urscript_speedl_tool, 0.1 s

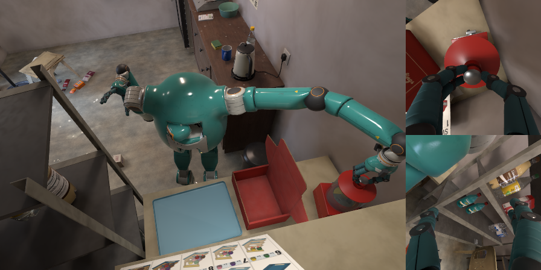R -496 831 802, -3 23 -97, -48 -86 -19, 126, tips 0 -75 146, 12 74 147, -12 74 147. L 564 825 367, 1 100 -2, 95 -1 -32, 24, tips 0 21 145, 12 -19 146, -12 -21 146. Base. Camera 1132, -5 81 59, 100 6 0

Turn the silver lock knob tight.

speedl(in_tool([0.000, 0.000, 0.000, 0.00, 0.00, 0.00]), a=5) # right
rq_move(0) # right
set_thumb([0.000, 0.000, 0.000]) # right
set_index([0.000, 0.000, 0.000]) # right
set_middle([0.000, 0.000, 0.000]) # right
speedl(in_tool([0.000, 0.000, 0.000, -0.02, 0.03, 2.22]), a=5) # left
rq_move(238) # left
set_thumb([0.000, 0.000, 0.000]) # left
set_index([0.000, 0.000, 0.000]) # left
set_middle([0.000, 0.000, 0.000]) # left
set_base([0.000, 0.000, 0.00])
